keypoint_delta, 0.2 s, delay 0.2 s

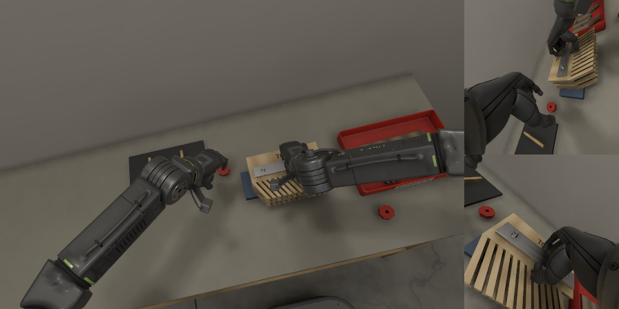R 59 722 306, -5 100 -1, -21 0 98, 14, tips 14 21 91, 14 57 92, 5 38 52, -9 35 47, -19 36 43. L -112 662 262, 0 100 0, -55 0 -83, 30, tips 12 -10 104, 12 -68 106, 6 -36 62, -8 -34 55, -18 -33 50. Base. Camera 814, -10 90 43, 99 11 0

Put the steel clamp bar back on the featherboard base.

R500502500499500504501500495t500499500i500501500m500500500r500499500l500500500 L500500500498500496503500503t500500500i500500500m500500500l501500499 B500500500
